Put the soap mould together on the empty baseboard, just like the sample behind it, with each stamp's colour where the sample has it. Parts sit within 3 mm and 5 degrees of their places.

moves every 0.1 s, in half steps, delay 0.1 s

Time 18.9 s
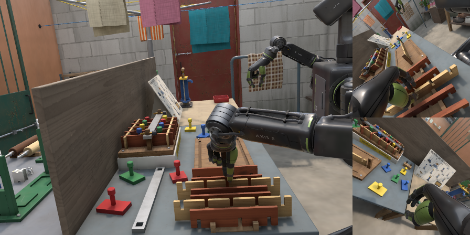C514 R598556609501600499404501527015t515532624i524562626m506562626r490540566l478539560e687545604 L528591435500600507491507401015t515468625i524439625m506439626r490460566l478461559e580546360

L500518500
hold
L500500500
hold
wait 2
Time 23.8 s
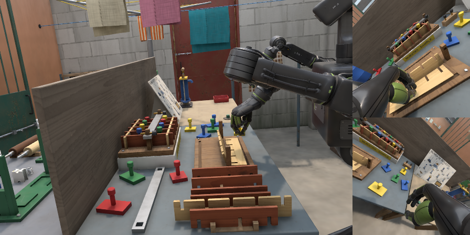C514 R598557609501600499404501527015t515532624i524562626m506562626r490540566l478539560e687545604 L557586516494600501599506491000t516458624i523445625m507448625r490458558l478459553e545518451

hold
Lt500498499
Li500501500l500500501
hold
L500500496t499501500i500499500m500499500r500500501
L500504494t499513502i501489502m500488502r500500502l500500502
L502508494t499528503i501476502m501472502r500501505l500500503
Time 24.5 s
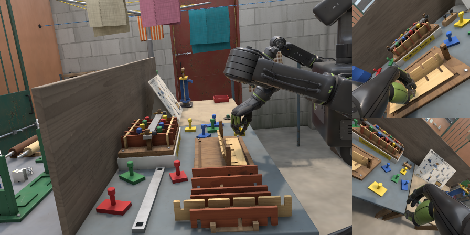C514 R598557609501600499404501527015t515532624i524562626m506562626r490540566l478539560e687545604 L557586516494600501599506491000t516458623i523445625m507447625r490458560l478460555e545518451

L502510494500500498500t499534501i500474501m500469501
L502508494i499482499m499479499r500502503
L502508494500502498500t500513498i500488498m499488498r500500502l500500501
L502508494r500500501
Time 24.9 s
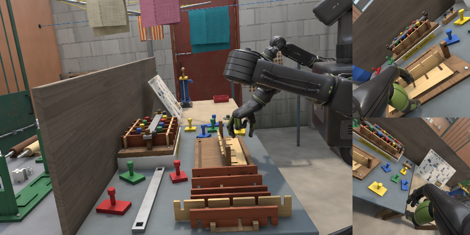C514 R598557609501600499404501527015t515532624i524562626m506562626r490540566l478539560e687545604 L557588515495600501599505491059t515491625i523418626m506416626r490460565l478460558e544519451

L502510494500500498500
L502510494500500498500l500501501
L502508494l501501501
L502508492
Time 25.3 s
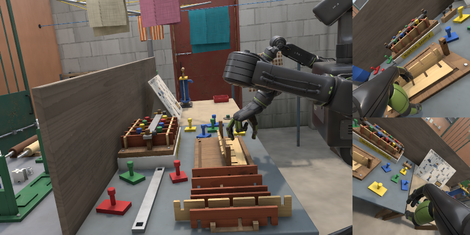C514 R598557609501600499404501527015t515532624i524562626m506562626r490540566l478539560e687545604 L558590514496600501599504490066t515493624i524413625m506412625r490460566l478460559e544520450

L502510492500500498500
L502510494
L502508494
L502506494500502498500
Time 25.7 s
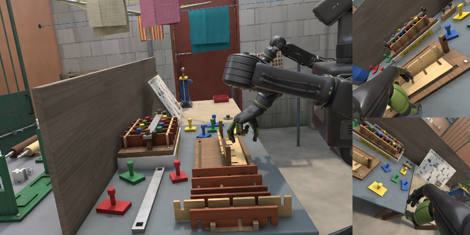C514 R598557609501600499404501527015t515532624i524562626m506562626r490540566l478539560e687545604 L559592513497600501599503490066t515494624i524413625m506412625r490460566l479461559e543522450

L502506494
L502508494
L502508494
L500506494500500498500
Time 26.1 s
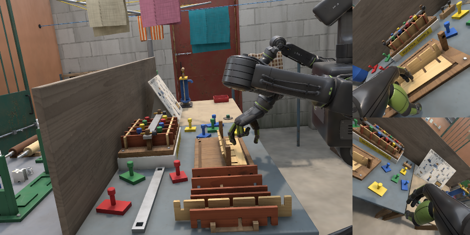C514 R598557609501600499404501527015t515532624i524562626m506562626r490540566l478539560e687545604 L559594512498600501599502489066t515494624i524413625m506412625r490460566l479461559e543523450

L500502496
hold
hold
L500510498498500500500
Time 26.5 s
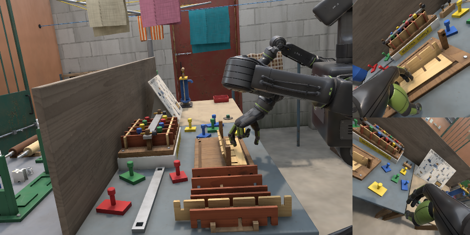C514 R598557609501600499404501527015t515532624i524562626m506562626r490540566l478539560e687545604 L559595512499600501599502489066t515494624i524413625m506412625r490460566l479461559e543523449

L500522498
L504520498
L508510498
L514504499
